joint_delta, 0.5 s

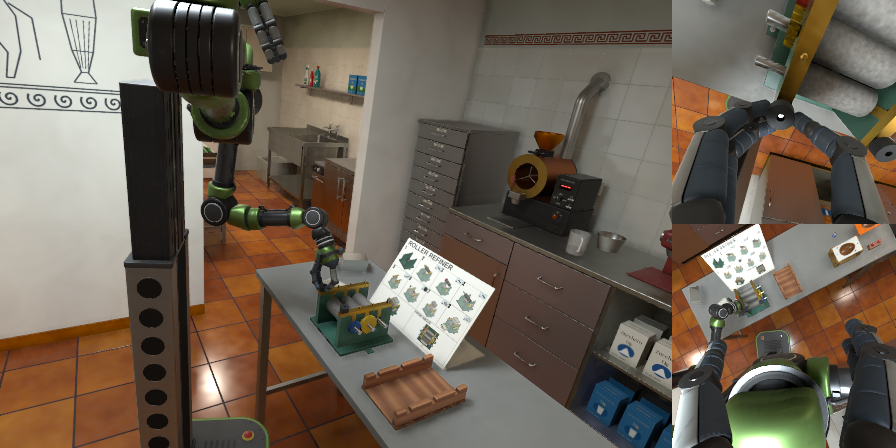R joints 90 102 135 -21 81 -12, 179 -249 1694, 43 0 -90, -2 -100 -1, 126, tips 0 -75 146, 12 74 147, -12 74 147. L joints -21 -15 116 22 -67 145, 383 58 995, -1 0 -100, 59 -81 -1, 17, tips 0 16 144, 12 -22 146, -12 -14 144. Torso joints 823. Base. Camera 164 -1134 1666, 18 92 -34, 98 -16 10

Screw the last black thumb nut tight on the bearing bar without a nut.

R492502500495501507500 L541524480609395290483t500470483i500525490m500520492 B500500500
